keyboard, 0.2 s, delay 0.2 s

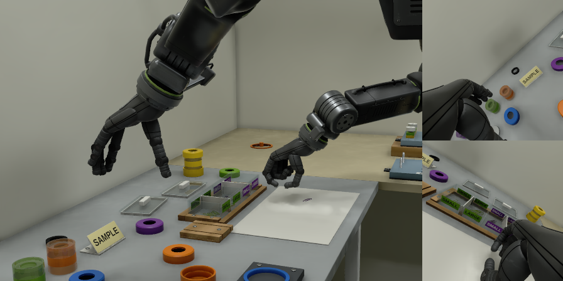R 142 351 1191, -13 98 -15, -85 -3 52, 5, tips 14 26 90, 15 53 92, 5 36 62, -9 34 55, -18 32 49. L -116 203 812, 0 100 0, 92 0 -39, 81, tips 13 10 103, 18 -89 104, 3 -90 105, -11 -90 102, -24 -88 86. Camera 385, -1 20 98, 100 3 0

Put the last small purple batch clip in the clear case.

R> d10 f12 w4 e2 ring 0 -1 0
